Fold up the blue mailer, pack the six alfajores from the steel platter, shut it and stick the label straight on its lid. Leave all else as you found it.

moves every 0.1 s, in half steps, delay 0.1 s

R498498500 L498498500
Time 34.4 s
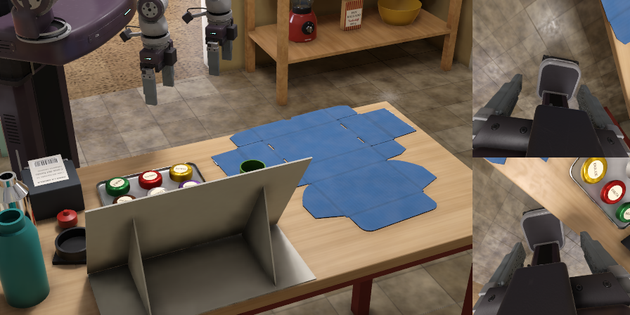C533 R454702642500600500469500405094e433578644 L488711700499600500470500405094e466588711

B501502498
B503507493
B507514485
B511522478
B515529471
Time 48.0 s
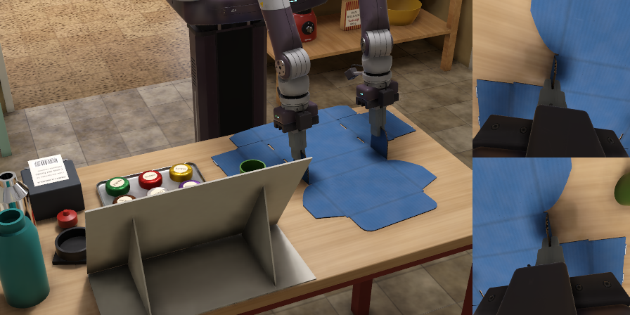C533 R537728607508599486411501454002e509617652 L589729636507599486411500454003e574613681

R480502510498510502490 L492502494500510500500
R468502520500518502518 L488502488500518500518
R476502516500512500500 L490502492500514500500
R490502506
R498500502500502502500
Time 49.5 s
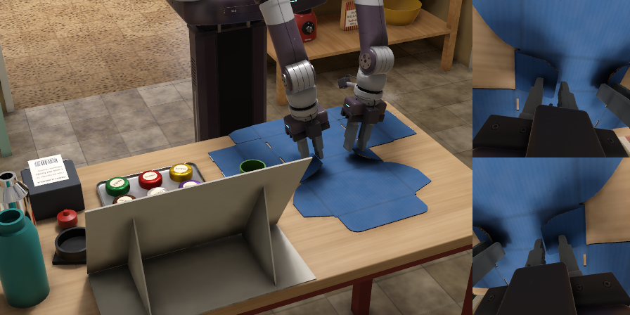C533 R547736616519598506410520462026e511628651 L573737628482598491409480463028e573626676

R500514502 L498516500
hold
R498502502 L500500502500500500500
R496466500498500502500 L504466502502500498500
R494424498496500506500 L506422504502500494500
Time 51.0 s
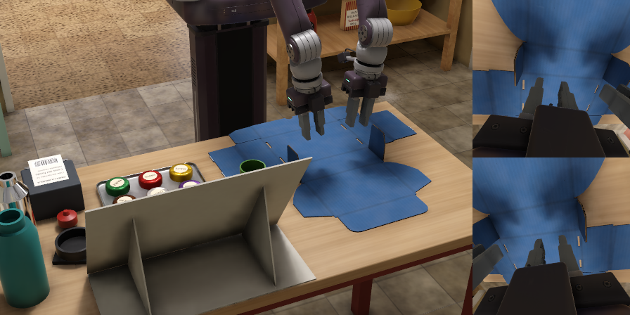C533 R546716615514599504409514462026e511611655 L574718629488599493408486463028e571610680

hold
hold
R496498506500498500506 L498498502500502500503
R488500518498486504500 L498498504500516498500
R478500532496472506506 L498500508498530496506
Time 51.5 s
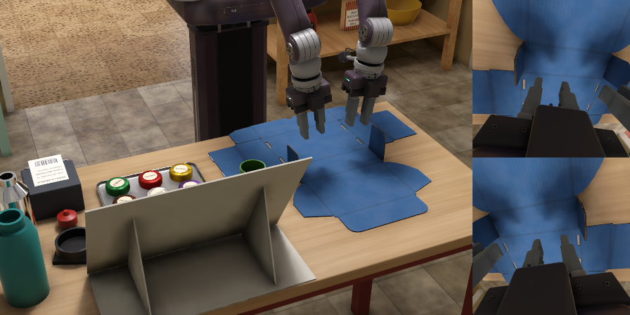C533 R545716617512599504410513458032e511609655 L574717629488599494407486467031e571609680

R472502538494466508500 L498500510498536496500
R470500538494464508506 L496500510498536496505
R470502538496464510500 L496500510500536496500
R472502538496464510506 L498500508500536496505
R472502538496464508500 L498500508500536496500
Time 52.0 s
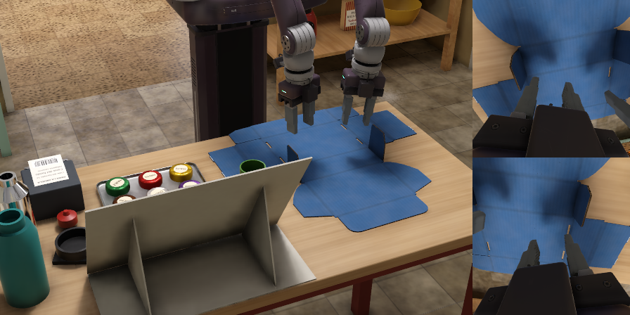C533 R538717627504600501428504430050e511604660 L574718631489599497401489501047e570609680

R472502538496464508500 L498500510498536496505
R476500538498464504500 L498500510498538496500
R482502540500464502505 L496502508500538496506
R484502540500464502500 L494504506500536496500
R484502538500464500503 L494508504498536496505
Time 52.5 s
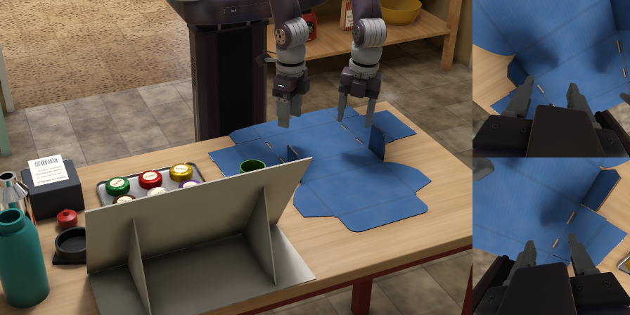C533 R532718637500600500456500410055e511600664 L573719633492600499407493535058e568610680

R484502538500464500500 L492510504498536496500
R484502540500462500500 L490512504498536496507
R484502540500462500500 L490514502498536496500
R482502540500464500505 L488518502500536496506
R482504540500464500500 L484524500500536496500
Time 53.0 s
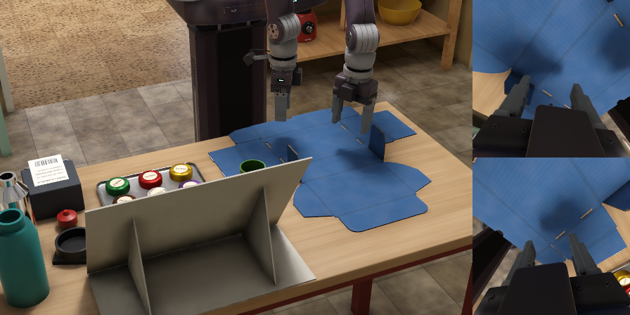C533 R528719647500600499490499401063e511597668 L571723633495600501424496565076e566613678

R484504540500464498503 L482528496498536496507
R484506540496466496500 L482530496498536496500
R482508540492466494500 L480530496498536496507
R482510542490466492500 L480532496498536496500
R484512542486468490504 L482536498498532496500
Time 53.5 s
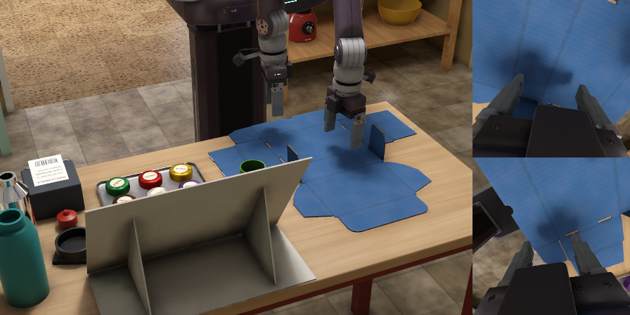C533 R524721658505600495523494403066e511596672 L566732632499600501450499587090e562620676

R484514540484470486500 L488536498498522498500
R484512536484474486500e504516506 L494534500498510498500
R490506524490484492500e504512502 L498534502
R496502510e504506498 L500532502
L500520502
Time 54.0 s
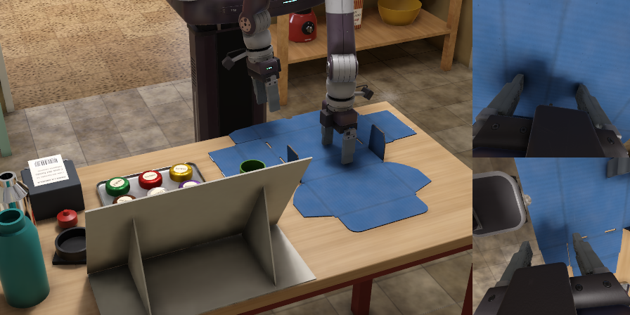C533 R521724665515598486539481410070e513599674 L564741632500600501460499592090e560629675

hold
hold
hold
hold
R500500498
hold
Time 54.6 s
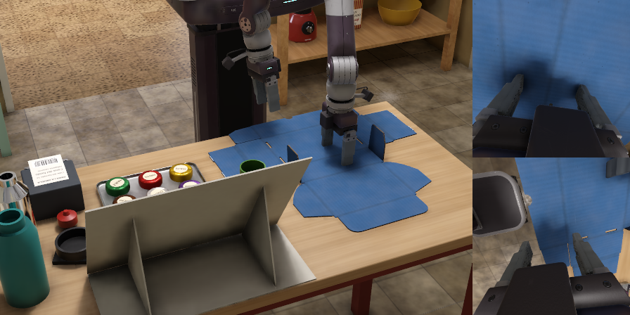C533 R521724665515598486539481410070e513599674 L564741632500600501460499592090e560629674

R500500498
hold
hold
R502524500496500494500 L500512500
R504548500492500490500
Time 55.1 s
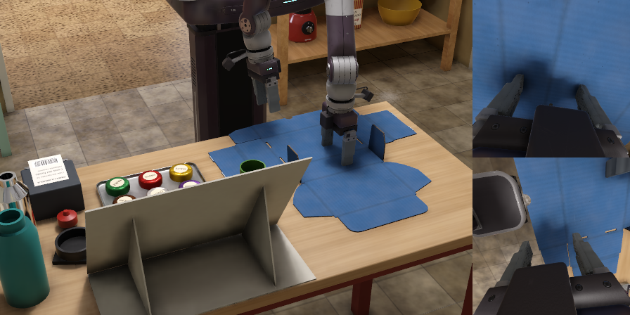C533 R521727664517597485539479410070e513601673 L564741632500600501460499592090e560629674

R504552500494500492500
R504546498496500494500
R502542496
R502536496
R504520492498500500500
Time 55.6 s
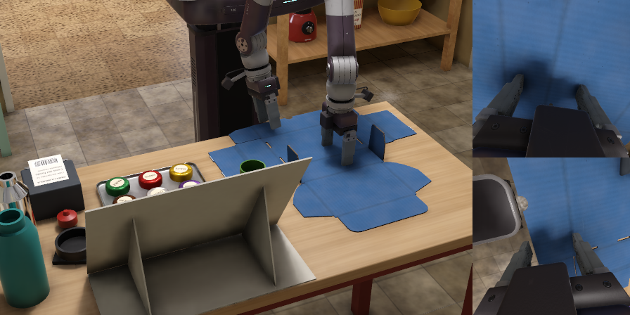C533 R522739664521596482538475411070e516615669 L564741632500600501460499592090e560629674

R504504488
R504492488
R504486492
R506482494500500500500
R506478494
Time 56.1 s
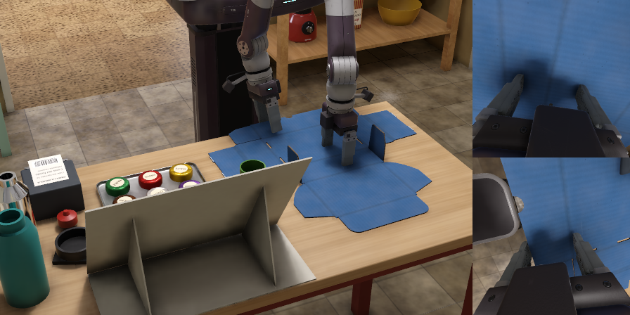C533 R523738662520596482538475411071e516614669 L564741631500600501460499591090e560629674

R506474492500500502500
R506472490502500502497
R508472490504500504500
R510472486504502504495
R512472484502502504500
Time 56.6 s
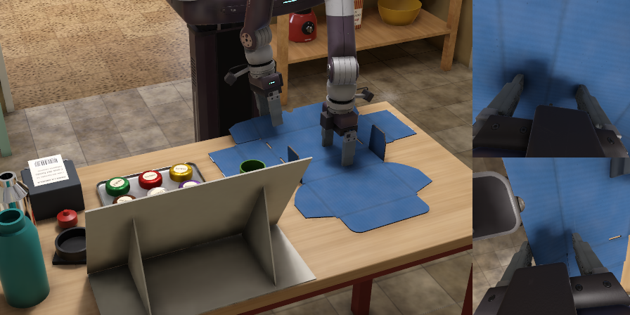C533 R523732660516598485539480410064e514606670 L564741631500600501460499592089e560629674

R514472480502500504494
R514474478504500504500
R516478476504502504494
R516482474502502504500
R518484470500502502493
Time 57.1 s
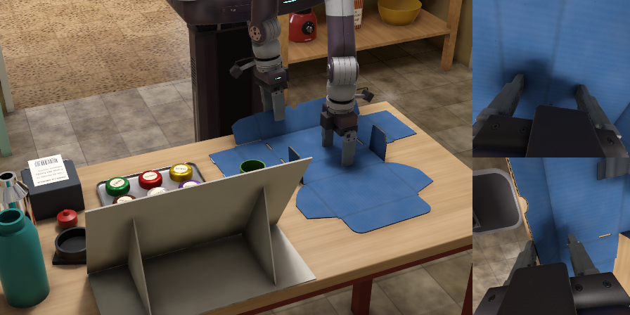C533 R526726655511599489540486410054e513601670 L564741631500600501460499592089e560629674

R518490466500502500500
R520496462500500500492
R520502460
R520508460498502498494
R520516460
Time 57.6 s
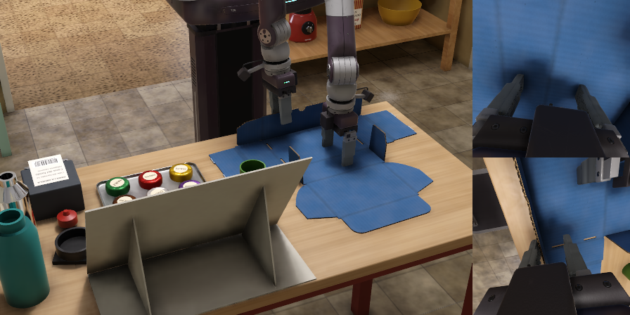C533 R530725646509599490540487409035e513602666 L564741631500600501460499592089e560629674

R518522464498500498496
R514526470
R512530474
R510530480
R508532484500500498500
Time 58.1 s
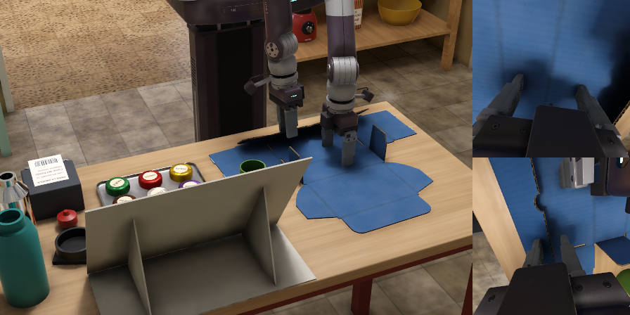C533 R533731639509599489540487409032e516608661 L564741631500600500460500592089e560630674

R508538484
R506538488500500496497
R504536490
hold
hold
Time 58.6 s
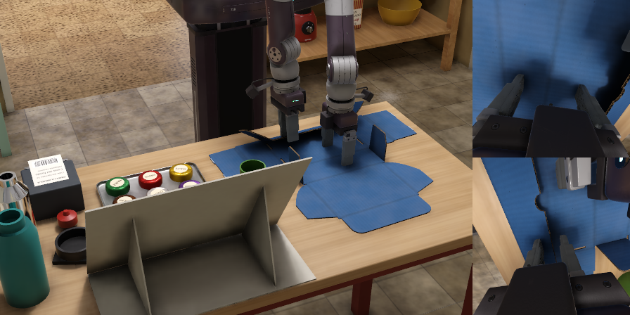C533 R534733638508599490540488409030e517610659 L564741631500600500460500592089e560630674

hold
hold
R502516496
hold
hold
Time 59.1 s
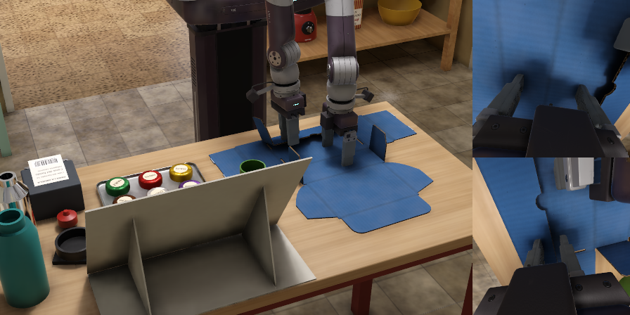C533 R534735638508599490540487409029e517611658 L564741631500600501460500592089e560630674

hold
hold
R494474512
R490440524500498498500
R488442526502498500500
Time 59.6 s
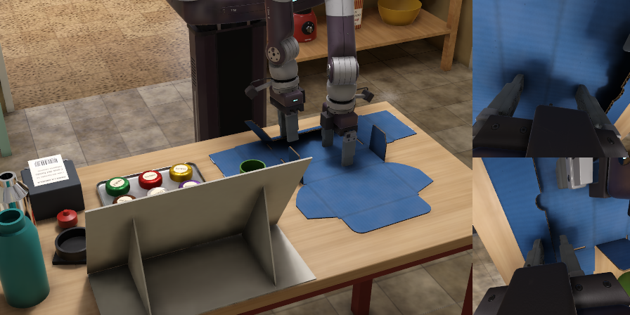C533 R533729640509599490540487409029e516605660 L564741631500600501460499592089e560629674

R488460522502500502500
R490472518504500502500
R490476518504500504500
R490474518504500502500
R488474520506500502496
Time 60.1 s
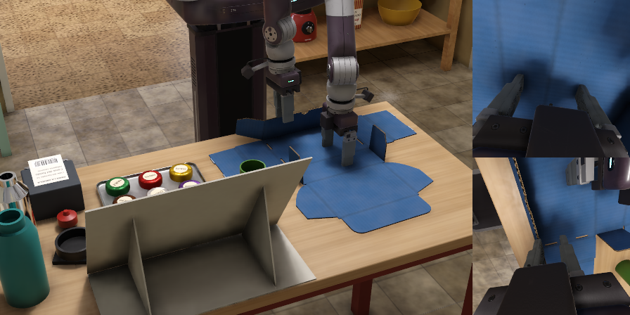C533 R530720645507599492540490409029e515596664 L564741631500600501460499592089e560629674

R474478530508510506500
R460480538510520506494
R456488536508528506500
R460496528506532504494
R462500522504534502500
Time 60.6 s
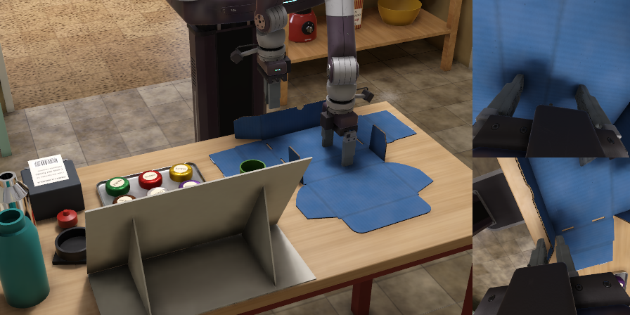C533 R521716653502600498522498402013e511591666 L564741631500600501460499592089e560629674

R462500520502534502495
R464500520502532502500
R466502520502530502494
R466502520502530502500
R464502522502532500500
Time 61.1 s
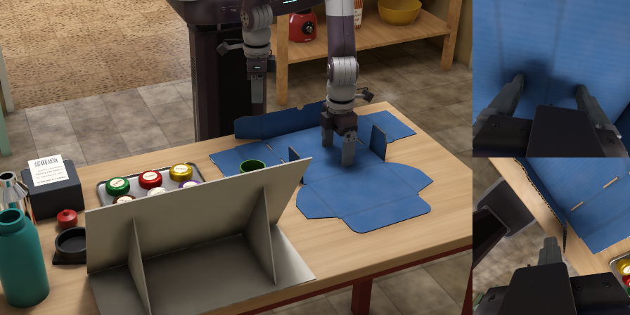C533 R511717658500600499492499400000e508590664 L564741631500600501460499592089e560629674

R472500518500524500500
Re476504526
Re480504528
Re480504528
Re480504528
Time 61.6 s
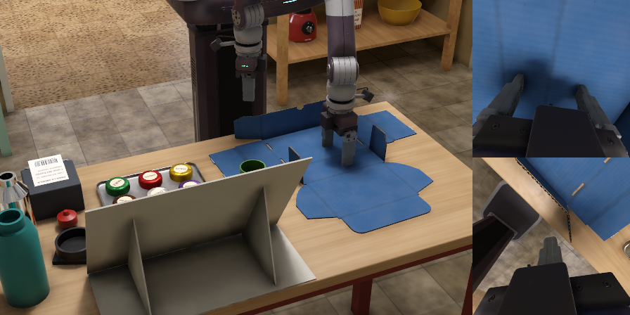C533 R508717661500600499481499402000e507590664 L564741631500600501460499592089e560629674

Re478502528
Re480504528
R502500502500502500500
Re480502528
Re478502528
Re478504528
Re478504528
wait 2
R516506502498476498500
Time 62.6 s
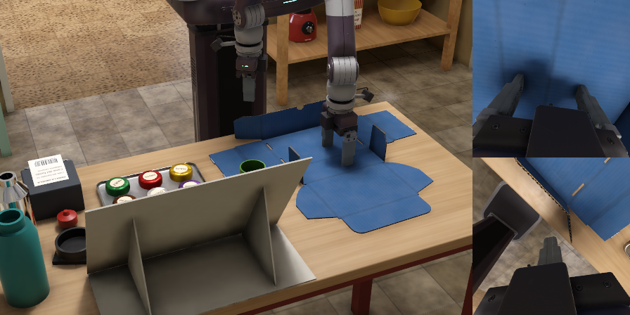C533 R508717661500600499480499402000e507590664 L564741631500600501460499592089e560629674

R532516502494452496500
R540520502492444496500
R540518500492444496500
R544520496492446494500
R546520490492452494500
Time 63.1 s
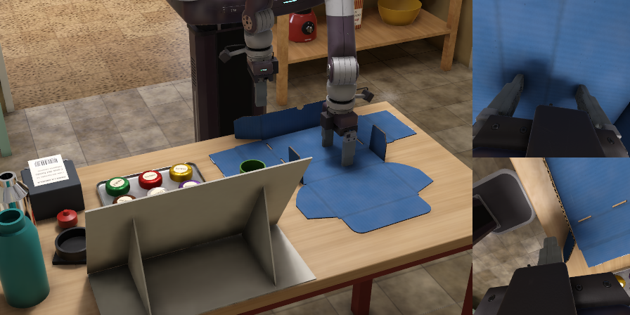C533 R518722660505600494528493404000e514595666 L564741631500600501460499592089e560629674

R548518474490470492500
R546514458490488492500
R538512450
R530512448498500498500
R524522454
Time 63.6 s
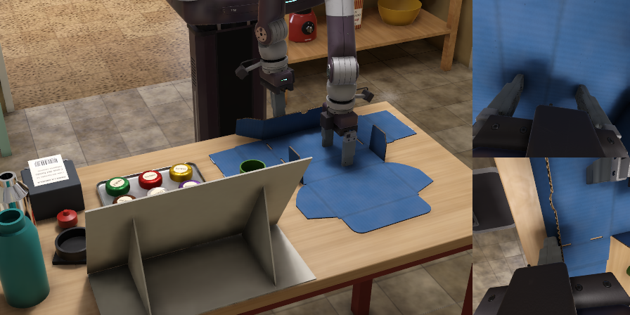C533 R529726649510599490541487410000e517601664 L564741631500600501460499592089e560629674

R520530460
R516534466498500500500
R514536474
R510532482
R508532484
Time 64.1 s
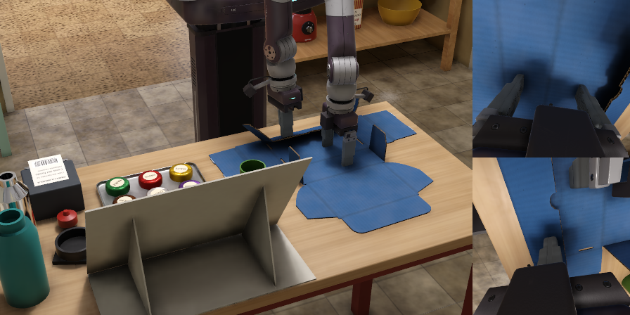C533 R533735642509599490541487410000e518610659 L564741631500600500460500592089e560630674

R506528488
R506530490
hold
hold
R506530492
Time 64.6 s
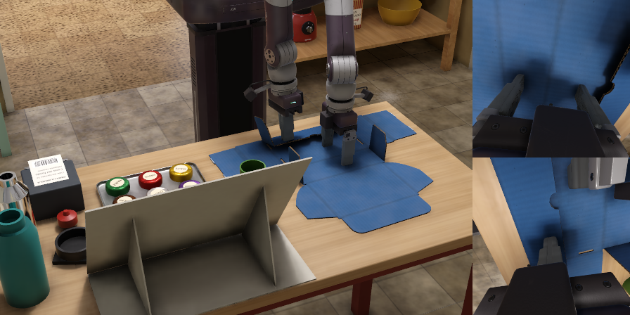C533 R533736642509599489541487410000e518612659 L564741631500600500460501592089e560630674

hold
R504526492
R504508496
R500488500
R498474508
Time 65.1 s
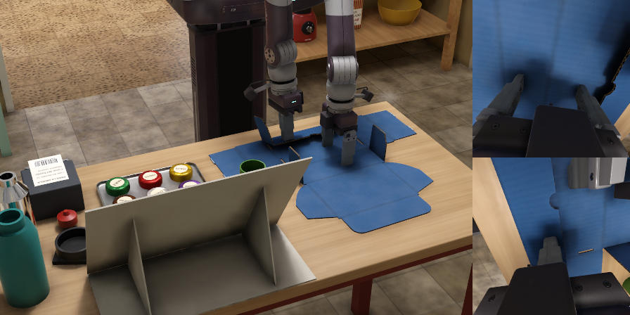C533 R533735642509599490541487410000e518610660 L564741631500600501460499591090e560630674

R492464518
R488462530
R484468538500500498500
R482476540
R480482540
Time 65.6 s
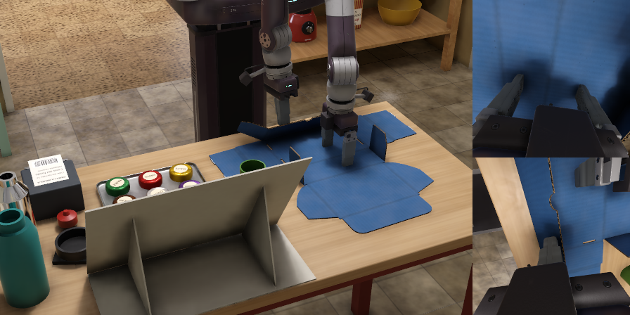C533 R530726649511599489541485410000e517601664 L564741631500600501460499591090e560629674

R480488540
R480494540502500500500
R474496542504502502500
R464498544508508506500
R460500532510526508500
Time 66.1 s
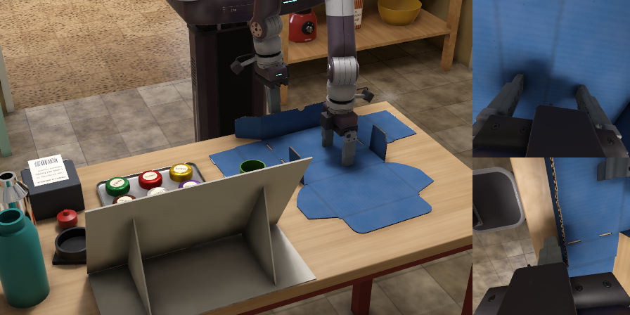C533 R523724660509599491539489409000e517598667 L564741631500600501460499591090e560629674

R460500516512542508500
R462500504510550506500
R466500498508552504500
R470502498508552504500
R472500498506548506500
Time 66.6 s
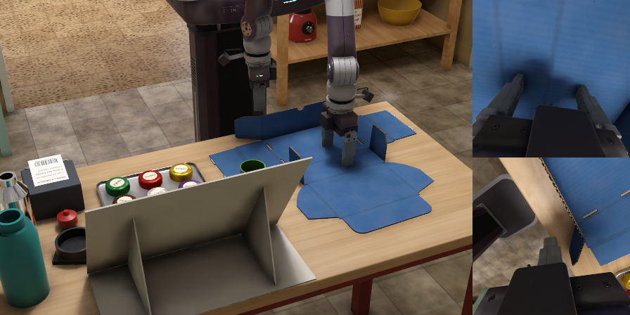C533 R513725661502600498496498400000e512598663 L564741631500600501460499591090e560629674

R482500500504530504500
hold
hold
hold
R482528484
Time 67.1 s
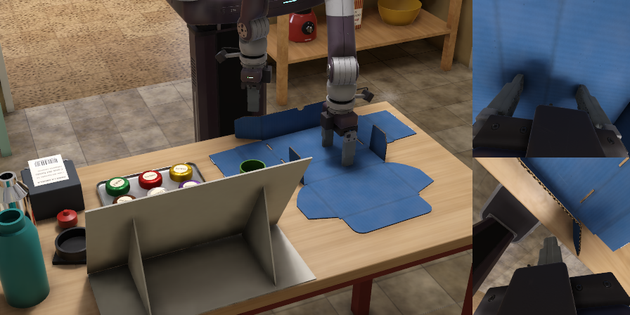C533 R511725661500600500482500402000e511598662 L564741631500600501460499591090e560629674

R466558468
R466562462
R476548460
R486526450
R494508438
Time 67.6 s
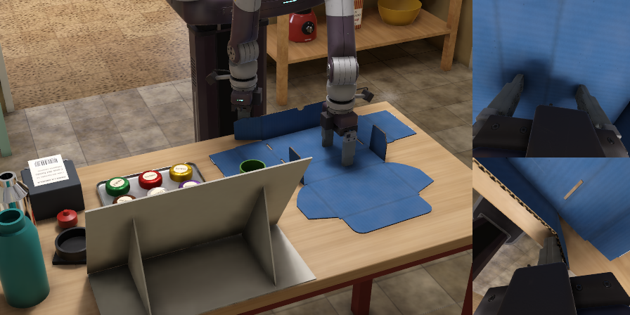C533 R504738650500600500483500402000e504611651 L564741631500600501460499591089e560629674

R510500436
R526500438
R544500450
R556498464
R564498482
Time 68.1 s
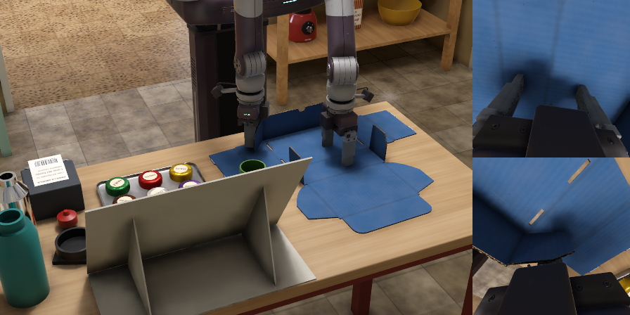C533 R512738636500600501483501401000e505613650 L564741631500600501460499591089e560629674

R568498500
R564500520
R556500536
R542500552
R530498558
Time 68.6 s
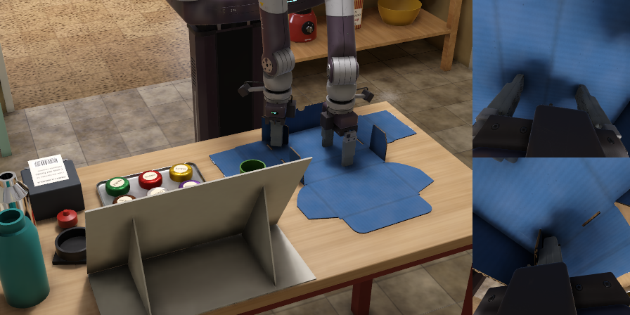C533 R527738642500600500483500402000e516613657 L564741631500600501460499592089e560629674

R516498540
R506494514
R506462498
R510426492
R508408494
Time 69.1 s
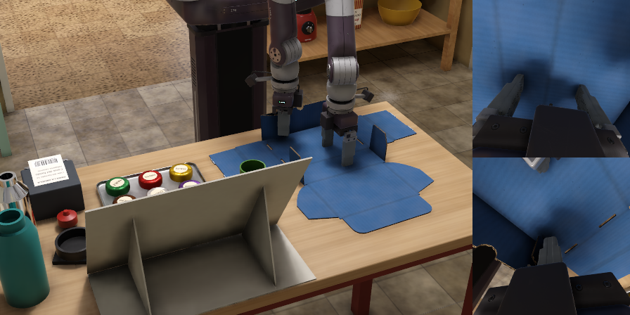C533 R531730646500600500483500402000e518606662 L564741631500600501460499592089e560629674

R504414498 L500506506
R500446500 L502470506
R500480502 L504426506498498500497
L506396504498494500500
R500498502500504500512 L506400518500492500484
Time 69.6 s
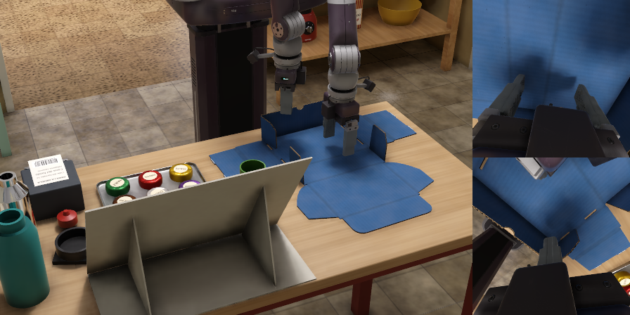C533 R532718645500600500483500402000e515596665 L565729632500600500458500591086e561617677

R506500494500516500500 L506428550500484500500
R514502488500530500518 L504462584502474500483
R518504484498536500500 L502486602502468500500
R518504484498538500512 L502496606502468500482
R518504486500538500500 L502498608502468500500
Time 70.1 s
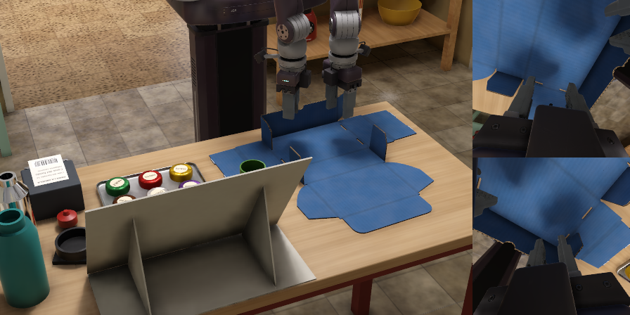C533 R535719642500600500458500409036e516598664 L566719652500600499439501579035e562599686

R518504486500538500511 L502498608502466500482
R518504484500536500500 L500498608502466500500
R518504484500536500512 L500500606502468502483
R520502484498538500500 L500500606502468502500
R518504484498538500512e506508500 L502500600502470500500e512486516
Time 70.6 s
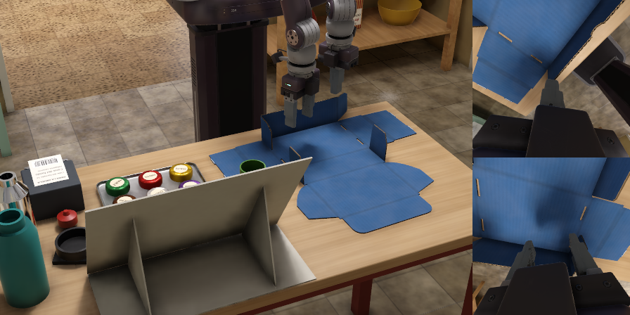C533 R540720637499600500429500430059e518602663 L566719680500600500418500557000e564592694

R518506484498536498500e508516492 L500498562502482500500e508492502
R518514484500536498509e508524490 L498500524
R516532486500534500500e512538488
R512550488500528500500e514552488 L500498500500500500500
R508564494498516498500e514560486
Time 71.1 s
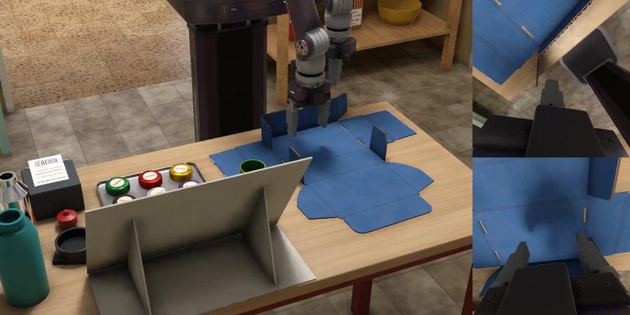C533 R545727633499600501410499456080e521611661 L567718688500600500413500550000e565591695

R502572500e512564488
R498558504e508554490 L498500502
R498538502500498500500
R498516502e502518500 Le502500490
R498506502e502506498 Le502500492
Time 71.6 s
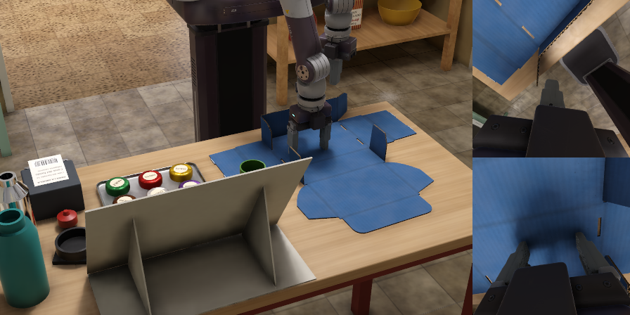C533 R545739633500600500409500458080e522622659 L567718688500600500413500550000e565591695

hold
hold
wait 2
L500500498
hold
hold
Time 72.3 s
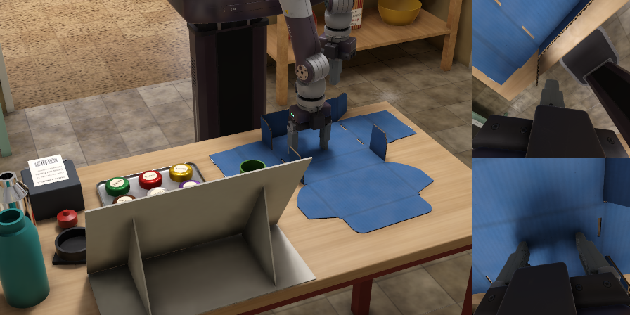C533 R545739633500600500409500458080e522622658 L567719688500600500413500550000e565592694

L500498500
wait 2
R498510502 L496542502
R498514502 L494582504500498500500
L504588502
L518570498
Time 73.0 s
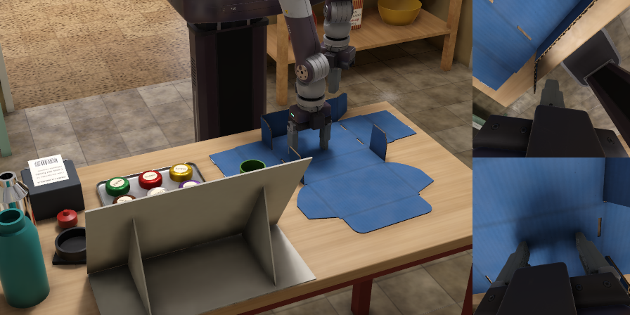C533 R545739633500600500409500458080e522622658 L566730688500600501413500550000e566605688

L536548492
L546528484
L548512472
L546502460
L534498448
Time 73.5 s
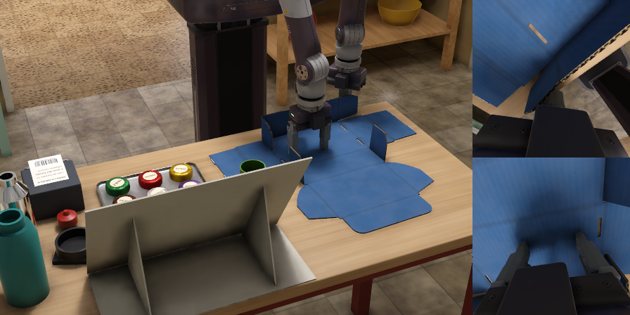C533 R545739633500600500409500458080e522622658 L577740684499600500413499549000e576612687

Re502512498 L522498440e500508500
L504498436
L486498436
L468498444
L456498452
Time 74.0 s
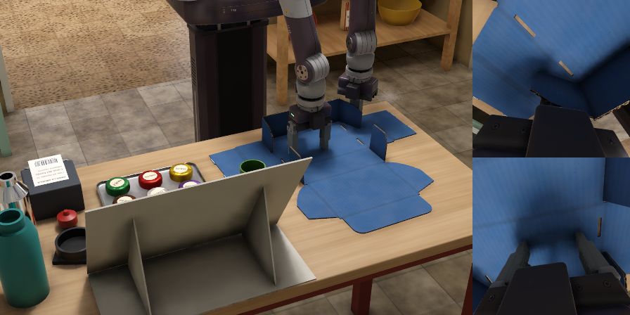C533 R545739633500600500409500458080e522622658 L578740668500600501413500549000e572615684

L446498468
L438500484
L434500500
L440500512
L462498512
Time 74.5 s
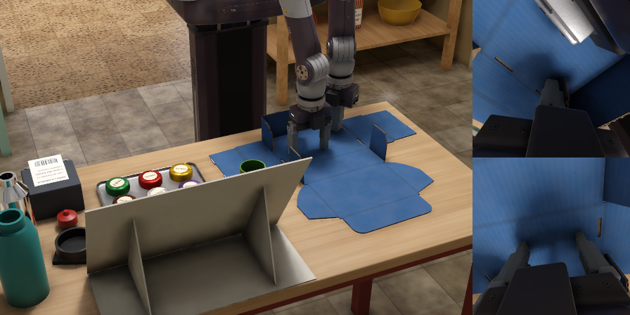C533 R545739633500600500409500458080e522622658 L563740662501600500413500549000e560615682

L488492504
L498462494
L498426488
L498408490
L496412502
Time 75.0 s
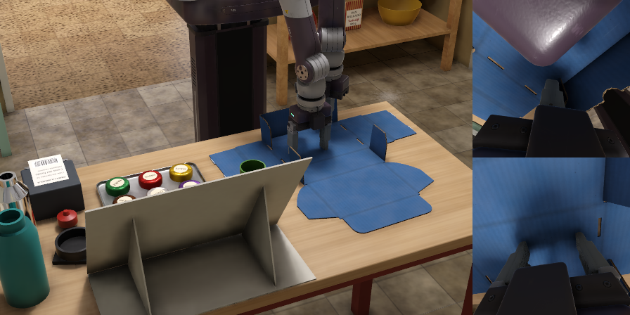C533 R546739633500600500409500458080e522622658 L560729662500600500413500549000e558603686

L482448540
L466486574
L462518580
L470536564
L490536524
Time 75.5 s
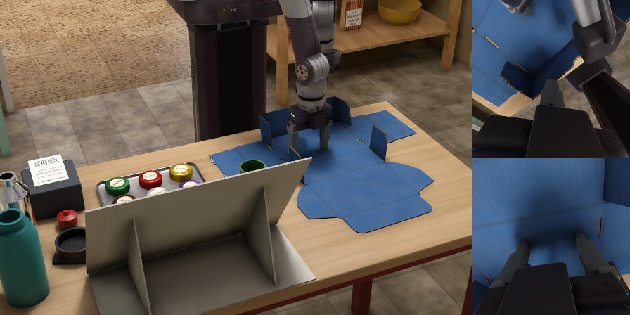C533 R546739633500600500409500458080e522622658 L553722675500600500413500549000e553598691

L508524488
L516510468
L514502468
L510500480
L504494492500498500510
